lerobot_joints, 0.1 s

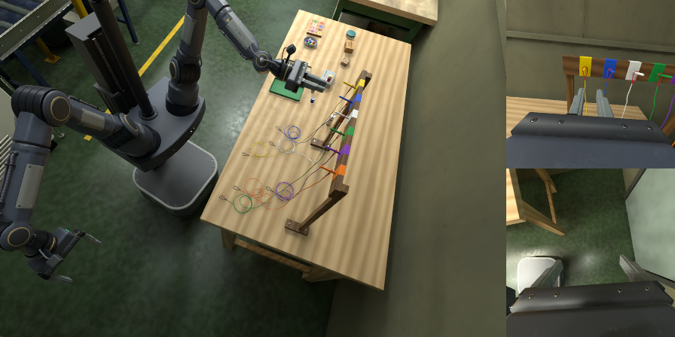R joints 28 8 -39 84 18 66 -78, 305 -598 224, 34 3 -94, 10 -99 0, 110. L joints -27 13 -23 100 -140 27 129, 637 274 425, 98 21 -7, 21 -98 0, 22. Torso joints 457. Camera 729 -442 1080, -17 42 -89, 85 53 9
{"right_j1.pos": 27.6, "right_j2.pos": 8.2, "right_j3.pos": -39.0, "right_j4.pos": 84.0, "right_j5.pos": 17.6, "right_j6.pos": 65.9, "right_j7.pos": -78.5, "right_grip.pos": 100, "left_j1.pos": -27.0, "left_j2.pos": 13.4, "left_j3.pos": -23.1, "left_j4.pos": 100.2, "left_j5.pos": -140.2, "left_j6.pos": 27.1, "left_j7.pos": 129.1, "left_grip.pos": 20, "t1.pos": 457.2}

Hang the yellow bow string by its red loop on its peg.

{"right_j1.pos": 27.6, "right_j2.pos": 8.3, "right_j3.pos": -39.0, "right_j4.pos": 83.9, "right_j5.pos": 17.6, "right_j6.pos": 65.9, "right_j7.pos": -78.4, "right_grip.pos": 100, "left_j1.pos": -33.3, "left_j2.pos": 9.0, "left_j3.pos": -22.4, "left_j4.pos": 105.2, "left_j5.pos": -131.1, "left_j6.pos": 32.2, "left_j7.pos": 119.8, "left_grip.pos": 52, "t1.pos": 457.2}
